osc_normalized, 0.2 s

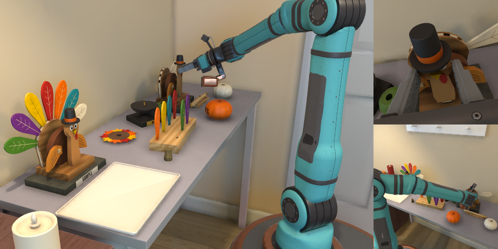R 617 -383 162, 91 2 -42, 2 -100 -1, 43. Base. Camera 109 1137 556, 28 -88 -37, -95 -31 2

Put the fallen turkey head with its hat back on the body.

[0.000, -0.001, -0.013, 0.000, 0.000, 0.000, 0.40, 0.000, 0.000, 0.000]
